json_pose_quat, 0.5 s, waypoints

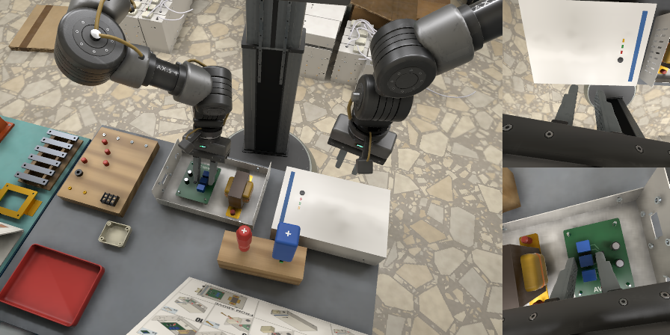R 450 -128 39, 46 -7 -89, -16 -99 0, 29. L 459 206 193, 0 0 -100, -32 -95 0, 26. Base. Camera 844 47 794, -50 -6 -86, -13 99 0
{"right": {"position": [0.450, -0.128, 0.039], "rotation": [0.019, 0.968, -0.076, 0.238], "gripper": 0.029}, "left": {"position": [0.459, 0.206, 0.193], "rotation": [0.001, 0.986, -0.165, -0.001], "gripper": 0.026}, "base": [0.000, 0.000, 0.000]}

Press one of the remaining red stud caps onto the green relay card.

{"right": {"position": [0.433, -0.137, 0.094], "rotation": [0.017, 0.970, -0.077, 0.231]}, "left": {"position": [0.460, 0.206, 0.193]}}
